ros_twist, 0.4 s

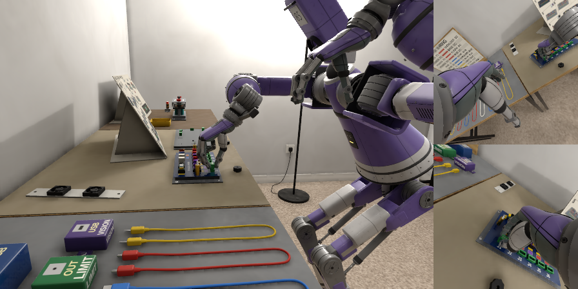R 559 143 38, 2 9 -100, 100 6 3, 6, tips 16 36 124, 23 58 125, 6 56 124, -10 43 56. L 347 367 260, 0 0 -100, -100 0 0, 96, tips 15 12 123, 21 -106 124, 4 -106 125, -13 -107 122. Base. Camera 633 942 317, -10 -96 -26, -99 10 1

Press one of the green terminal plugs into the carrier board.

right_twist: {linear: {x: 0.000, y: 0.002, z: 0.029}, angular: {x: 0.00, y: 0.00, z: 0.00}}
right_gripper: {position: 0.000}
right_thumb: {thumb_x: 0.000, thumb_y: 0.000, thumb_z: 0.000}
right_index: {index_x: 0.000, index_y: 0.000, index_z: 0.000}
right_middle: {middle_x: 0.001, middle_y: 0.001, middle_z: 0.003}
right_ring: {ring_x: 0.000, ring_y: 0.000, ring_z: 0.000}
left_twist: {linear: {x: 0.000, y: 0.000, z: 0.000}, angular: {x: 0.00, y: 0.00, z: 0.00}}
left_gripper: {position: 0.096}
left_thumb: {thumb_x: 0.000, thumb_y: 0.000, thumb_z: 0.000}
left_index: {index_x: 0.000, index_y: 0.000, index_z: 0.000}
left_middle: {middle_x: 0.000, middle_y: 0.000, middle_z: 0.000}
left_ring: {ring_x: 0.000, ring_y: 0.000, ring_z: 0.000}
cmd_vel: {linear: {x: 0.000, y: 0.000}, angular: {z: 0.000}}
